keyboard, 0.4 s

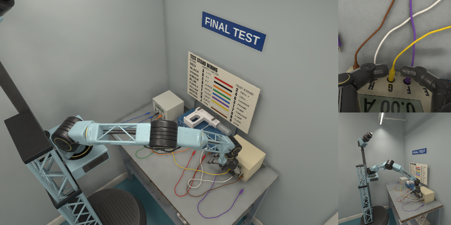R 312 1277 788, 6 100 7, -74 0 68, 20, tips 0 -23 158, 30 124 157, 0 21 160, -30 124 157. Camera 1326, -3 69 72, 100 4 0

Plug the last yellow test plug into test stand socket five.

> a1 r1 s1
